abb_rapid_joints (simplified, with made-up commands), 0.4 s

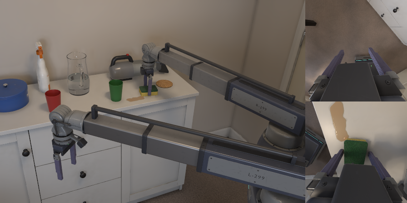R joints 29 186 199 0 -90 -64, 739 -548 24, 0 0 -100, 57 -82 0, 80. L joints 0 155 188 0 -90 0, 793 170 24, 0 0 -100, 0 -100 0, 80. Torso joints 573. Camera 223 929 869, 27 -82 -51, -94 -34 5
T_ROB_R: MoveAbsJ [28.7,186.5,198.9,0.0,-90.1,-63.7], v10, fine, tool0;
T_ROB_R: g_MoveTo 80.0;
T_ROB_L: MoveAbsJ [0.0,155.0,187.6,0.0,-90.0,0.0], v10, fine, tool0;
T_ROB_L: g_MoveTo 80.0;
Set_torso [573.4];

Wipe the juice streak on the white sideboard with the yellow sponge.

T_ROB_R: MoveAbsJ [28.8,186.9,199.3,0.0,-90.1,-63.7], v10, fine, tool0;
T_ROB_R: g_MoveTo 38.0;
